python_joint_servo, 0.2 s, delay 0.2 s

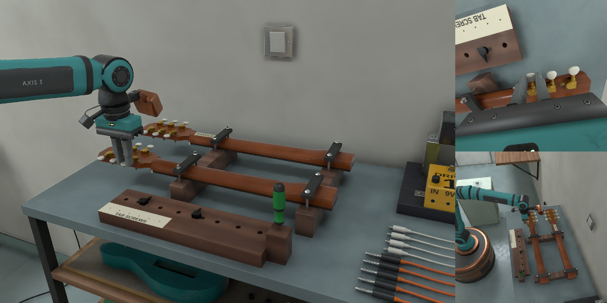R joints 18 7 92 0 81 -15, 693 -213 98, 0 -1 -100, 6 100 -1, 18. Base. Camera -72 -845 555, 83 37 -42, 39 -92 -4
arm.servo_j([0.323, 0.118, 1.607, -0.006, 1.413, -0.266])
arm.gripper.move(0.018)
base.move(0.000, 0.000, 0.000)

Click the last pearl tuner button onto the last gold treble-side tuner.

arm.servo_j([0.321, 0.124, 1.601, -0.005, 1.415, -0.299])
arm.gripper.move(0.012)
